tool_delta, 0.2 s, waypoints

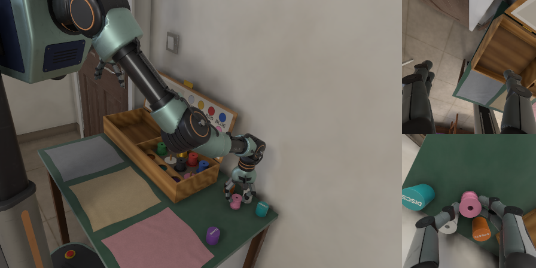R 229 692 746, -1 100 0, -100 -1 6, 32, tips 0 -24 146, 12 24 147, -12 25 147. L -387 478 1246, 0 100 0, 91 0 -42, 126, tips 0 75 145, 12 -74 147, -12 -74 147. Base. Camera 736, 6 50 86, 99 -13 0

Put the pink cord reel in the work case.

R501499495500500500485t500509498i500495499m500493498 L500500500500500500500 B500500500
